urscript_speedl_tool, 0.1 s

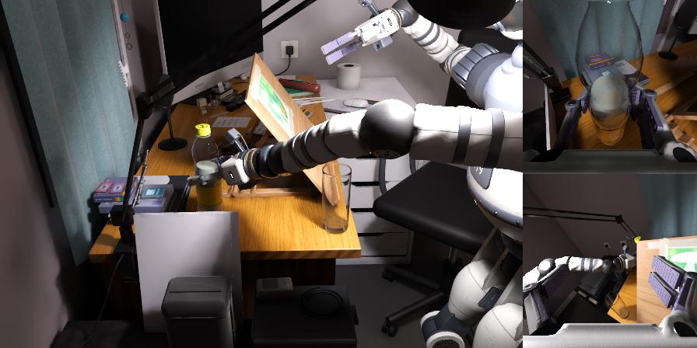R 173 226 1044, -75 20 -63, -51 44 74, 120. L -157 480 942, -80 36 47, 51 1 86, 55. Camera 608, -2 46 89, 100 5 0

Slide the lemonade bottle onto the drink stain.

speedl(in_tool([0.040, -0.053, 0.172, -0.73, -0.80, 0.96]), a=5) # right
rq_move(32) # right
speedl(in_tool([-0.013, 0.064, -0.198, -0.51, 0.15, 0.45]), a=5) # left
rq_move(157) # left
